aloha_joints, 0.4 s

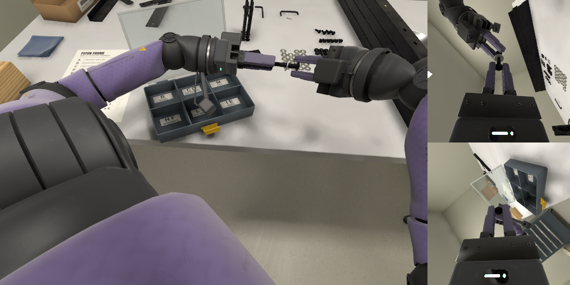R joints 66 -6 -44 71 -106 62 -102, 427 192 166, 6 90 -43, -44 -36 -82, 14. L joints -7 61 14 104 -32 45 150, 392 240 163, 64 -77 -1, 44 37 -82, 12. Torso joints 257. Camera 109 56 404, 34 41 -85, 76 -65 0
[-0.117, 1.068, 0.243, 1.818, -0.557, 0.781, 2.620, 0.17, 1.147, -0.108, -0.762, 1.243, -1.851, 1.087, -1.787, 0.20, 0.257]

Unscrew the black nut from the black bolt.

[-0.103, 1.047, 0.248, 1.819, -0.592, 0.791, 2.601, 0.39, 1.148, -0.109, -0.761, 1.243, -1.850, 1.087, -1.788, 0.00, 0.257]
